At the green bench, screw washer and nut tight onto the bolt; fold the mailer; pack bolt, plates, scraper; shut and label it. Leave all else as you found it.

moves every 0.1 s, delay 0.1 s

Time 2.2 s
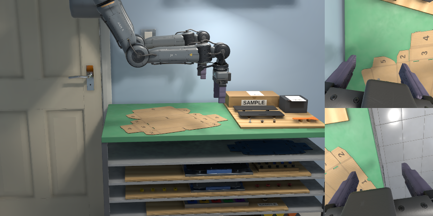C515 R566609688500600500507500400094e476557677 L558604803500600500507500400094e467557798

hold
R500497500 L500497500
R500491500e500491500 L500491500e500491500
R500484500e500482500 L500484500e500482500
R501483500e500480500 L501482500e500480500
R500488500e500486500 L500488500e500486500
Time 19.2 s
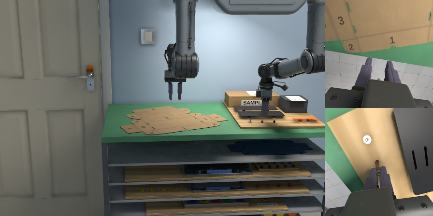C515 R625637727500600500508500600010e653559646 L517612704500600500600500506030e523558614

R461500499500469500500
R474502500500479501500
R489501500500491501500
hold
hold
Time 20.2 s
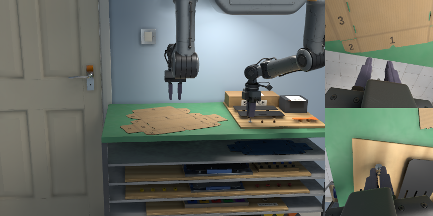C515 R611640726500600500468500595010e652557654 L517612704500600500600500506030e523558614

R500510500
R500508500
R500506500
R500505500
R500503500
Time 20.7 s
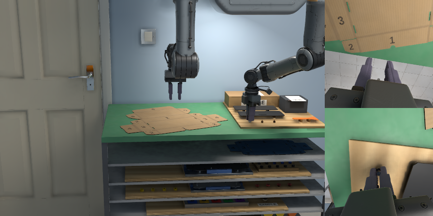C515 R611644726500600500469500595010e653557656 L517612704500600500600500506030e523558614

hold
hold
R500502500500522500500
R500502500500545500500
R500502499500553500500
R500502499500554500500
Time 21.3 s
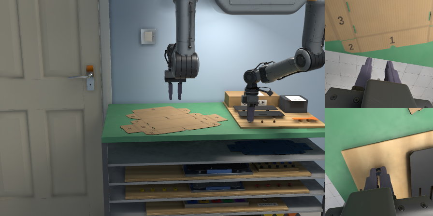C515 R611644727500600500501500600010e650558653 L517612704500600500600500506030e523558614

R500502499500554500500
R500502499500554500500
R500502499500554500500
R500502499500554500500
R500502499500554501500
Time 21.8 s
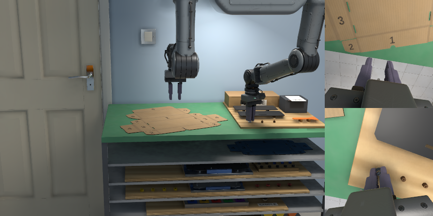C515 R611644727500600501590500543010e642559647 L517612704500600500600500506030e523558614

R500502499499555501500
R500502499499555500500e474496500
R500502499500554500500
R500502499500554500500e484497501
R500502499499554500500e495499501
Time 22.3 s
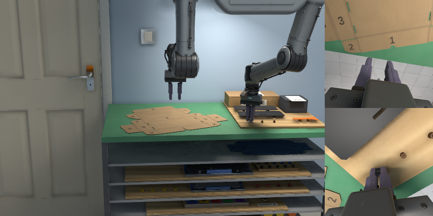C515 R611644727500600501584500445010e630557646 L517612704500600500600500506030e523558614

R501502499499554500500e499500500
R501502499500554500500e500500499
R501502499500554500500e500500498
R501502499500550500500e500500499
R501502498500532500500
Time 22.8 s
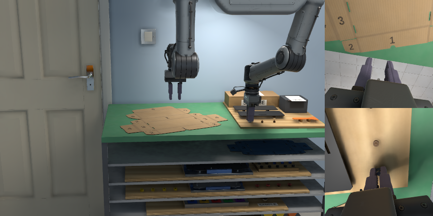C515 R611644727500600500499500400010e629557646 L517612704500600500600500506030e523558614

hold
hold
R501492499
R501482499
R500478500
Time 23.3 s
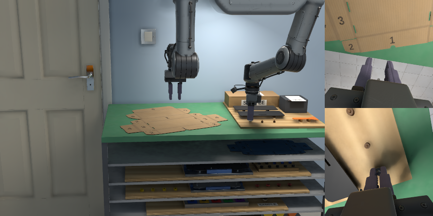C515 R611642726500600500480500402010e628557646 L517612704500600500600500506030e523558614

R500479500
R499487500
R500496500
hold
hold
R497495500505480500500e512502488 L500496504511500501500
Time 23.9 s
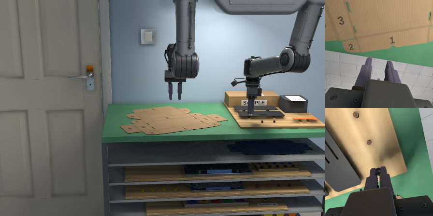C515 R611635726500600500480500402010e632558644 L517612704500600500600500506030e523558614

R494490499510460500500e521504477 L500491508522500501500
R494489495512453499500 L501488507526500501500
R493488499514452498500 L500487509526500502500
R491487501515453497500 L499486510526500502500
R491487499515454497500 L499485509526501502500e518484468
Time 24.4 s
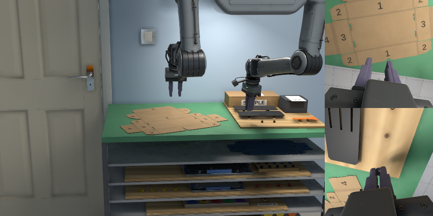C515 R608630726496598517545517412010e642559634 L517607708498594535600500506030e528554598

R492487499515454496500 L501485509526508501500e491485470
R491487499516454495500 L502485509526517499500e469488474
R489487499517455494500 L504484507526523497500e460491482
R490487498518456494500e539495503 L507484505526525494500
R491487499519457494500 L508485504524523488500
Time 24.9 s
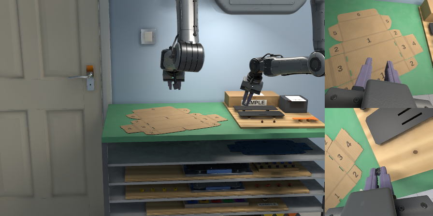C515 R603623725481591537596525486010e657558627 L518599712511566574599501485030e522547584

R491486499520458493500 L508484503520521481500
R491486499521459493500 L512483503514518471500
R490487498523459493500 L517483502507517463500
R491486498524460493500 L522483501501519460500
R491486497525462493500 L525483501495521461500
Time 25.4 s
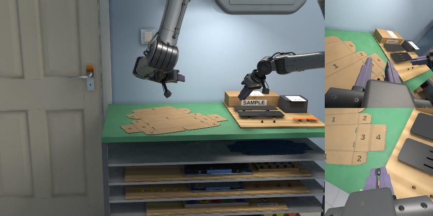C515 R597615724459578546575500567010e679552634 L524590714559523577580471448030e501548592

R490486497527463494500 L526489500486523468500
R490486496528464495500 L526496498478525477500e470502550
R491485496529465495500 L526499496473526484500e462493550
R491485496530466495500 L525500496470526488500e460486554
R490485496531468496500 L524501495469526491500e465482560
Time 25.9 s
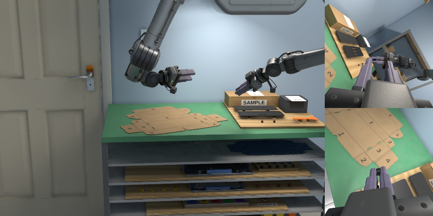C515 R592607722434561545514451586010e693545643 L539585713591500542526421444030e485550618

R491486495532470498500 L523501495469524493500e475482561
R491485494533471499500 L522501497469517495500e487488545
R491485494534472500500 L523501499469509497500e500497523
R491485493534473502500 L524501499468504498500e507503509
R492485493534475503500 L524500501468501498500e510506502
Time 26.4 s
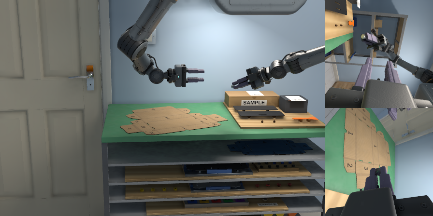C515 R587599719414540532472411536010e699539652 L552585711600500507500400494030e474543643

R492485494535477505500 L523500502469500498500e514509499
R492485494536479506500 L523500501469500498500e517511498
R492485493536481508500 L523500502468500498500
R492485493535482510500 L523500502468500498500
R492485493535483511500 L523500501469500498500e512506499
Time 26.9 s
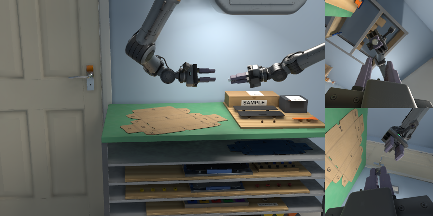C515 R582590715402516511481410461010e698536662 L565585712600500506497415553030e482548643

R493485494533486512500 L522500501471499498500e510505499
R496491496520492508500 L517500502482499499500
L514500501493500500500
L510500501
R500500500500500500500 L506500501
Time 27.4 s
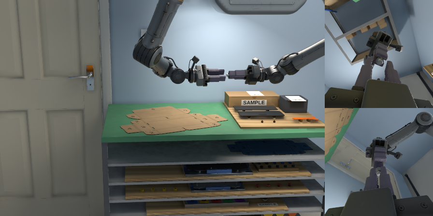C515 R580585713400500494505435424010e694535671 L576585712600500506495443582030e489551643

L503500500
hold
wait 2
L500500500500500500480
hold
hold
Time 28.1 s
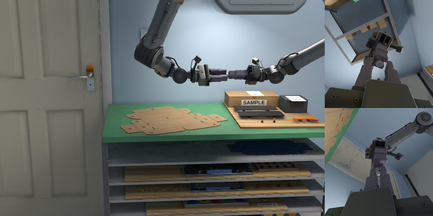C515 R580585713400500494505436424010e694535671 L577585713600500506495443582030e490551643

hold
hold
hold
hold
L500500499500500500497
hold
